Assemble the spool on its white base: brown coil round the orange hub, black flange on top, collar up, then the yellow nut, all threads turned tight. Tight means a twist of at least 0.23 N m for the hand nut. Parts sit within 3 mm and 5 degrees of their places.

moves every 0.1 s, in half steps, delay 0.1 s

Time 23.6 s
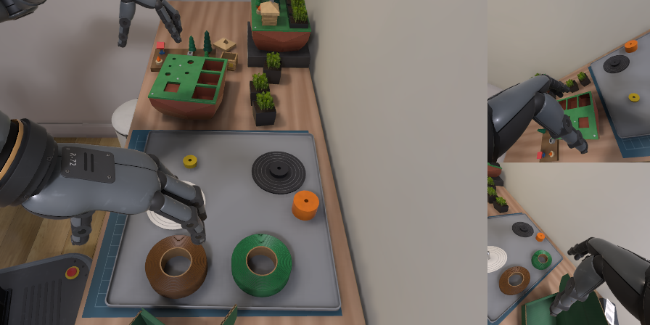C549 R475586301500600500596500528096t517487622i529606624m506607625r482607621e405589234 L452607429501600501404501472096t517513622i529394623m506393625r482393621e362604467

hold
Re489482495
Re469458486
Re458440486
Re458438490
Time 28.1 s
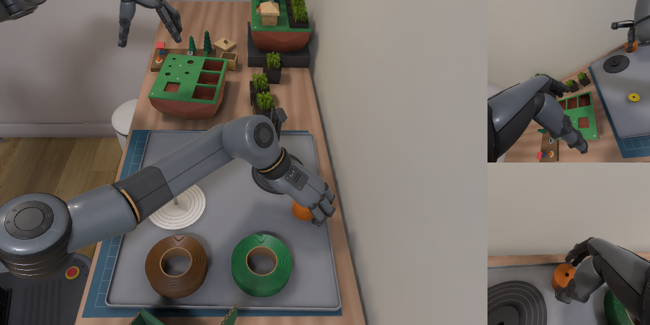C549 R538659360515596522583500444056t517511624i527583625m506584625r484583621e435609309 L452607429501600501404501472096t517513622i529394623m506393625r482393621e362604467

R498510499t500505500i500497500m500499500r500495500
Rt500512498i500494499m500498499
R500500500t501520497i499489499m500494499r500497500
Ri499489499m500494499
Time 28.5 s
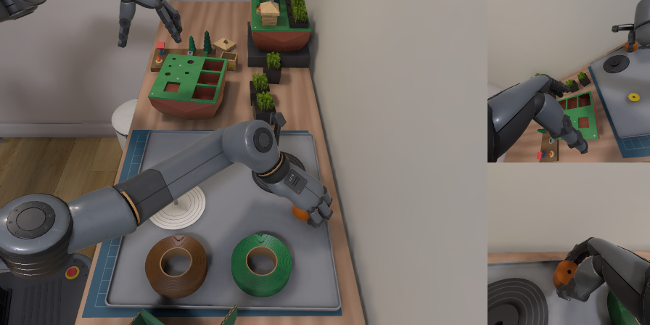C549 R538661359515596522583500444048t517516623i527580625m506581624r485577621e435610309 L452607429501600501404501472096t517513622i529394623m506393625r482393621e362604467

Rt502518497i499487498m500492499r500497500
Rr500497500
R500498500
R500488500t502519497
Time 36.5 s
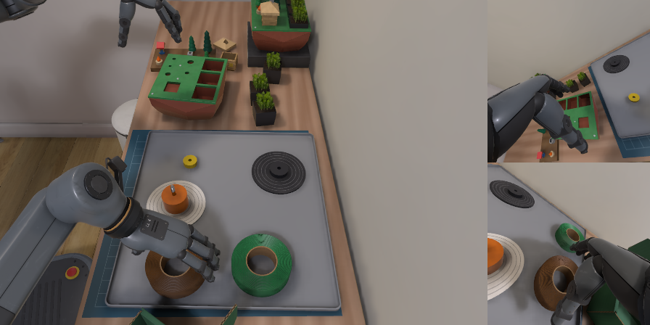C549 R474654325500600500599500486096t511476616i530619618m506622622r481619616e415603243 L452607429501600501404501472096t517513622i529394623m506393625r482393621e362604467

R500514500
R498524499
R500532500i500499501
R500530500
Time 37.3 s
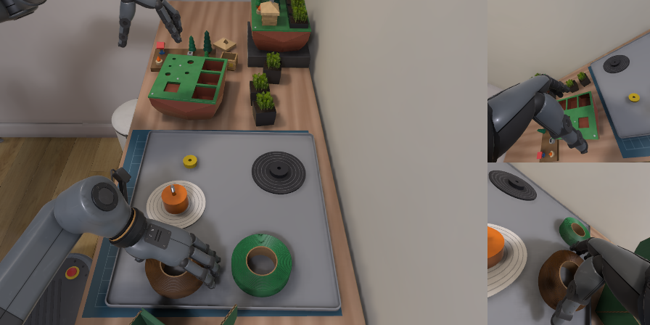C549 R474662325500600500599500486096t511475616i530618618m506622622r481619616e415606243 L452607429501600501404501472096t517513622i529394623m506393625r482393621e362604467

hold
Rt500505502i499495502m500493502r501493503
Rt502515507i499489505m500489504r501489504
Rt502514506i499489505m500489504r501489504
Rt501511504i499489504m500489503r501490503
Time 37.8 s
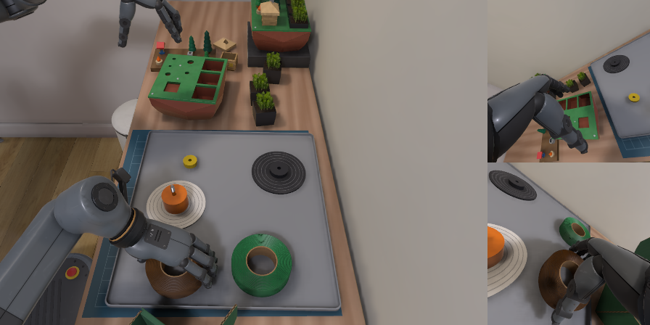C549 R474662326500600500599500486096t511481619i530611621m506614625r482611619e415606243 L452607429501600501404501472096t517513622i529394623m506393625r482393621e362604467

Rt501511503i499489504m500493501r501492502
Rt501510502m500492501
Rm500490502r500496500
R498502499499500502500t502515504m500488502r500496500
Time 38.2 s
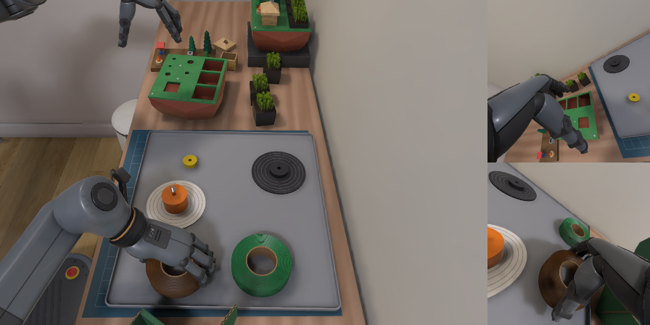C549 R474661325501600500599499486096t512483619i529609622m506609626r482603622e415606243 L452607429501600501404501472096t517513622i529394623m506393625r482393621e362604467

Rt502517504m500488502
Rt501520505
hold
hold
R500490500
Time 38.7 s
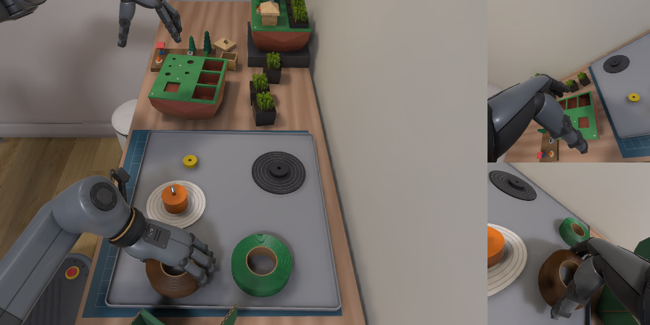C549 R474661325501600500599499486096t514484620i529610622m506609626r482602621e415606243 L452607429501600501404501472096t517513622i529394623m506393625r482393621e362604467

R501474503
R500448511
R496428523
R492422547e534484533
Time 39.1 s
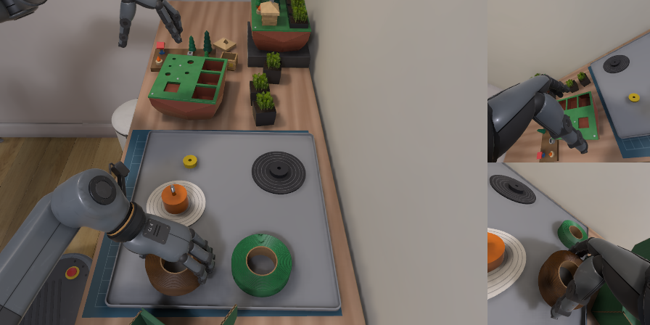C549 R474656326500600500599500486096t514485620i529610622m506609626r482603621e416605244 L452607429500600501404501472096t517513622i529394623m506393625r482393621e362604467

R489426572e550490555
R488440591
R486458599
R484478603
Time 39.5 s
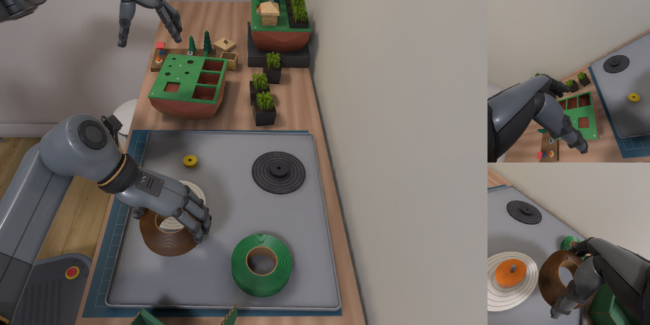C549 R471641340500600500599500486096t514485621i530610622m506610626r482603621e425603255 L452607429500600501404501472096t517513622i529394623m506393625r482393621e362604467

R484496598
R488528576
R492552547e510520542
R495550520
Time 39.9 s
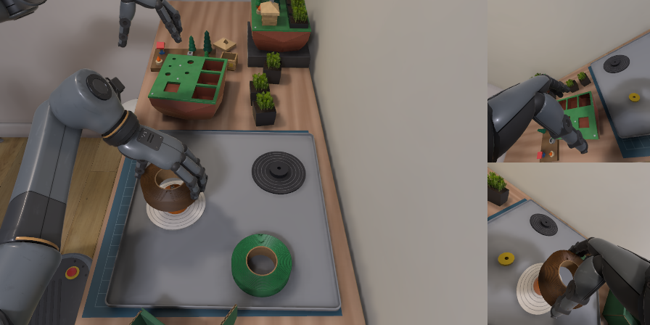C549 R468641360500600499599500486096t514485621i530610622m506610626r482603621e433607274 L452607430500600501404501472096t517513622i529394623m506393625r482393621e362604467

R498534504
R498516499
hold
hold
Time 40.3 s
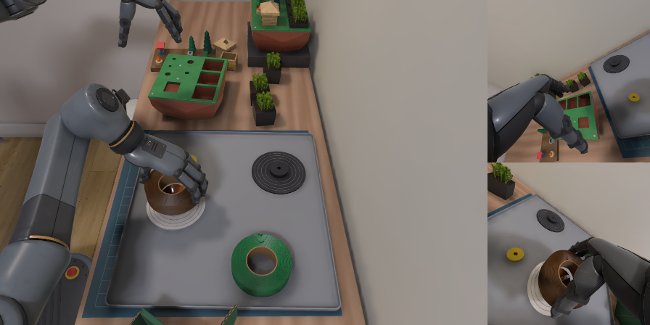C549 R468649363500600500599500486096t514485621i530610622m506610626r482603621e433610275 L452607429500600501404501472096t517513622i529394623m506393625r482393621e362604467

hold
hold
R498502499503500497500
R496506498506500496500
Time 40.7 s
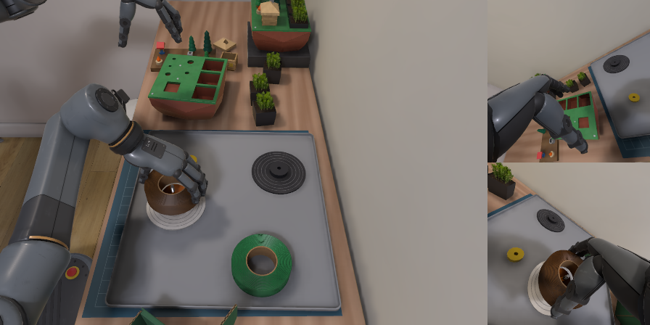C549 R468649363500600500599500486096t514485621i530610622m506610626r482603621e433610275 L452607429500600501404501472096t517513622i529394623m506393625r482393621e362604467

R496510498
R498510499501500498500
R498510499501500498500
R498510499
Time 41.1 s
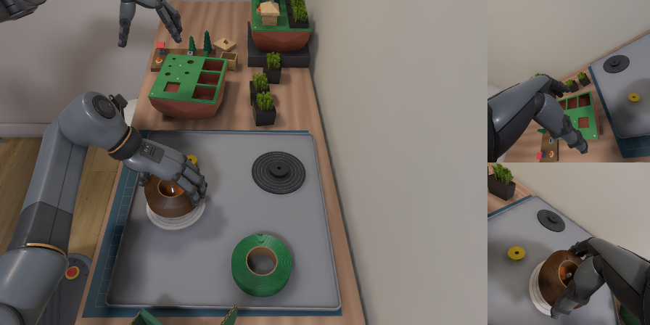C549 R467652363502600503599498486096t514485621i530610622m506610626r482603621e433611274 L452607429500600501404501472096t517513622i529394623m506393625r482393621e362604467

R500510500
R500510500
R500510500
R500510500
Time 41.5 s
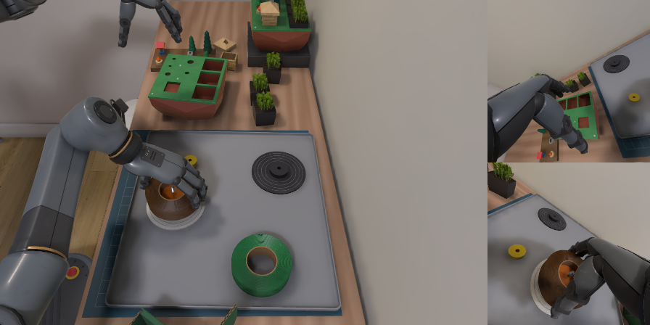C549 R467654363502600503599498486096t514485621i530610622m506610626r482603621e432613274 L452607429500600501404501472096t517513622i529394623m506393625r482393621e362604467

R498510499
R498510499
R500510500
R500510500
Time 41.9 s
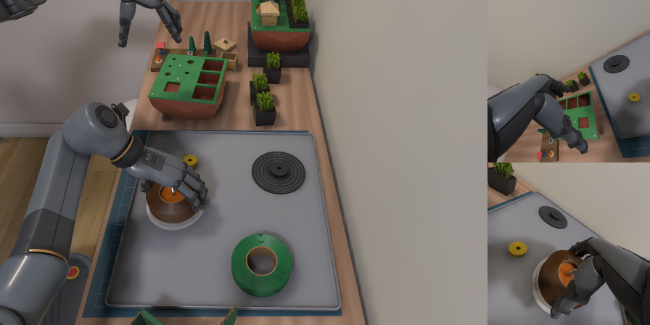C549 R467657363502600503599498486096t514485621i530610622m506610626r482603621e432614273 L452607429500600501404501472096t517513622i529394623m506393625r482393621e362604467

R500510500
R498510499
R498508499
R500508500
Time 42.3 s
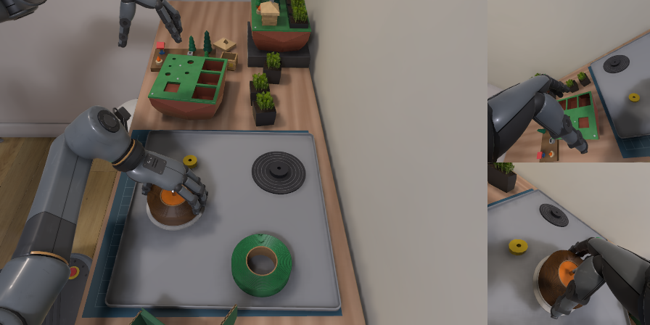C549 R467659363502600503599498486096t514485621i530610622m506610626r482603621e431615273 L452607429500600501404501472096t517513622i529394623m506393625r482393621e362604467

hold
hold
R500498500
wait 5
R500500500t500518504i499492503m500490502
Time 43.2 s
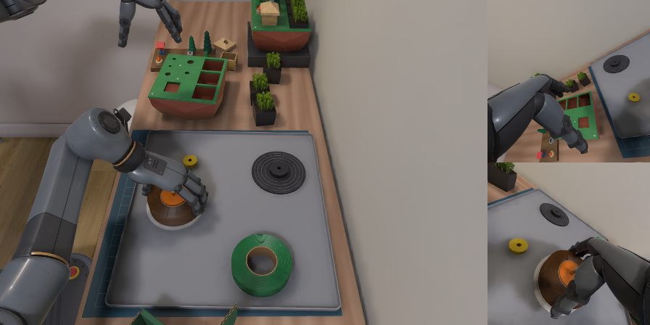C549 R467660363502600503599498486096t515485621i530610621m506610626r482603621e431615273 L452607429500600501404501472096t517513622i529394623m506393625r482393621e362604467

Rt500508503i500502499m500493500r500498500
Rt501494498i501509494m500505494r500503498
Rt502484491i502517487m500516487r498515492
Rt503483488i502516487m500522484r498524486
Rt502485489i501508493m500514489r498519489
Ri501505496m500506494
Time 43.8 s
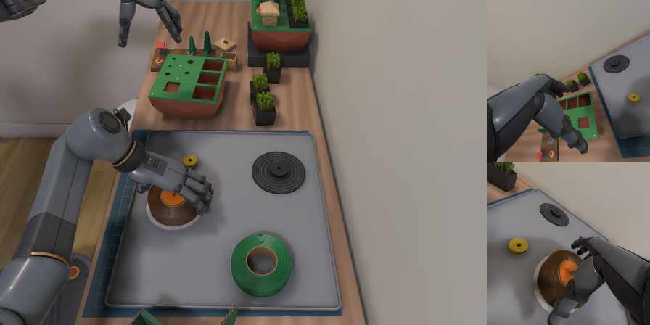C549 R467660363502600503599498486096t516470613i531625611m506625614r481618613e431615273 L452607429501600501404501472096t517513622i529394623m506393625r482393621e362604467

Rt500497497r499506495
Ri500502498
hold
hold
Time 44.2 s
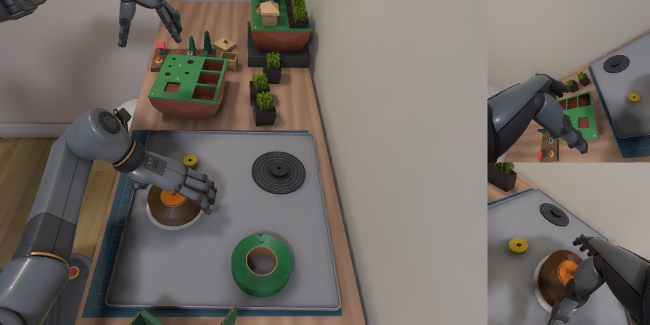C549 R467660363502600503599498486096t517463607i532630607m506631608r480630605e431615273 L452607429501600501404501472096t517513622i529394623m506393625r482393621e362604467

R498488499t500505504i499493506m500494505r501494505
R502474501t500508508i499488510m500488509r501488510
R522456510t500511509i499488510m500488510r501488510
R546448519502500501500t500511507i499488509m500488509r501488509
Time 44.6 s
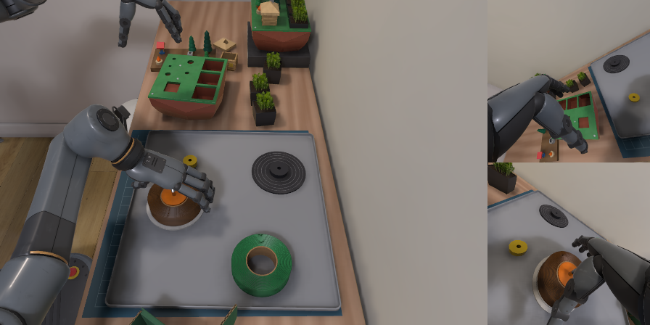C549 R467657363502600503599498486096t517467610i531624612m506625613r480625609e432614274 L452607429500600501404501472096t517513622i529394623m506393625r482393621e362604467

R571458528504500500500t500512506i499487508m500488508r501488508
R592476535507502499500i498486507m500487506r501487506e515480540
R601490539509500500500i498484504m500487503r501487503
R603496540510500498500t500502501i499488502m500487501r501488501
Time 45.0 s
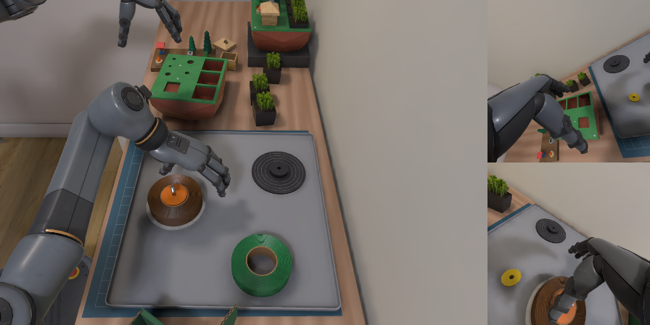C549 R481649369502600506599499485096t517481619i529608623m506609624r482609620e435610280 L452607429501600501404501472096t517513622i529394623m506393625r482393621e362604467

R603502540510500498500t500503501i499491500m500488500r501489500
R603504540510500498500t500504502i500495500m500495500r501494500
R605508541510500498500t499508503i500496500m500495500r501494500e504488574
R601514539508500497500t499512503e499488585
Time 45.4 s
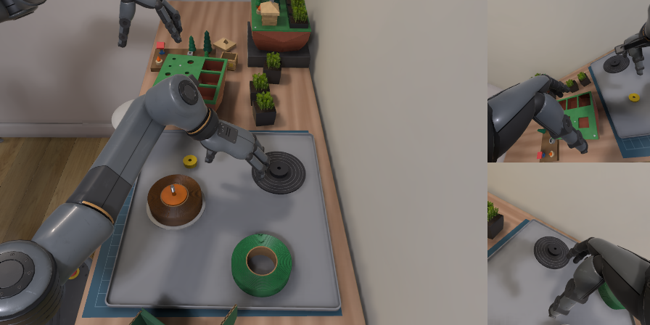C549 R504649378501599512599500486092t517485621i528594625m506595625r483595621e437609293 L452607429501600501404501472096t517513622i529394623m506393625r482393621e362604467

R590522534506500496500t500511502m500497500e494490592
R573530528i500499500
R545530516t500503500
R519526506t500503500
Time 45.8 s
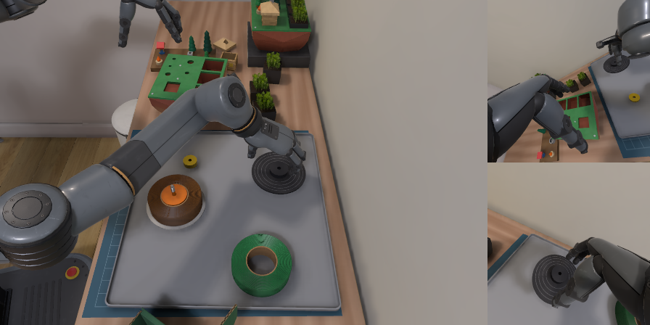C549 R523653385501599516599501486077t517498624i528591625m506592625r483591621e435606313 L452607429500600501404501472096t517513622i529394623m506393625r482393621e362604467

R504518500t500503500
Rt500503500
Rt500504500i500496500m500498500
Rt499500500i500499500m500499500
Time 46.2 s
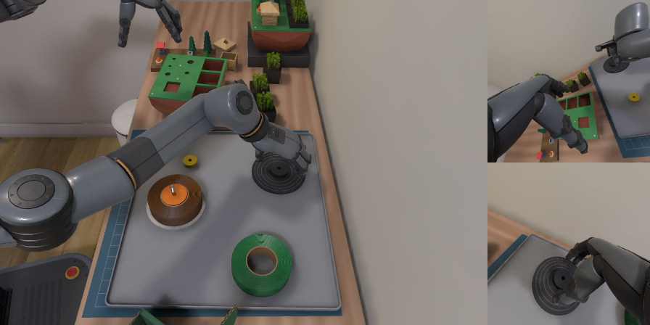C549 R525657386502599516599500486073t517501624i528591625m506592625r483591621e433607318 L452607429501600501404501472096t517513622i529394623m506393625r482393621e362604467

R500502500t500502500i500498500m500498500r500496500
R501512498t500500499i500498500m500498500r500497500
R501522498t500506500i499492500m500492500r501493500
R502528501t500511500i499488500m500488500r501489500
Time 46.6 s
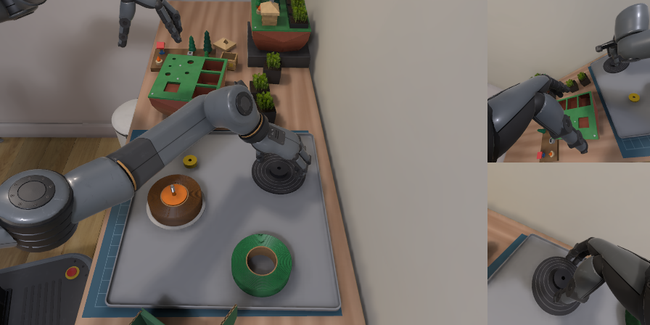C549 R525658386502599516599500486069t517503624i527588625m506589625r484589621e433608318 L452607429501600501404501472096t517513622i529394623m506393625r482393621e362604467

R502526501t500512500i499488500m500488500r501488500
R500516500t500510500i499488500m500488500r501488500
Rt500509500i500495500m500495500r500495500
Rt500509500i500496500m500495500r500495500
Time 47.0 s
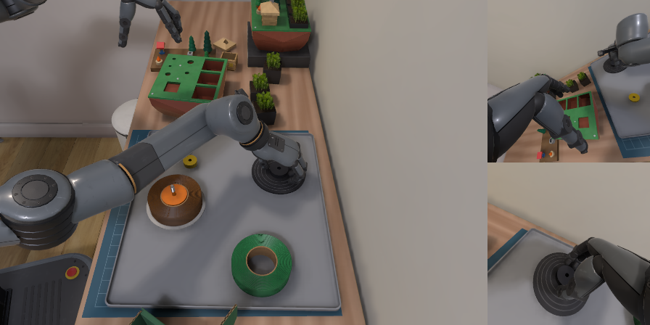C549 R525663386502599516599500486043t517515624i526574625m506575625r485576621e432610319 L452607430500600501404501472096t517513622i529394623m506393625r482393621e362604467

Rt500503499i500497499m500499499r501494500
Rt501509498i499492498m500496499
Rt501516496i499488497m500494498
Rt501517497i499490498m500495499
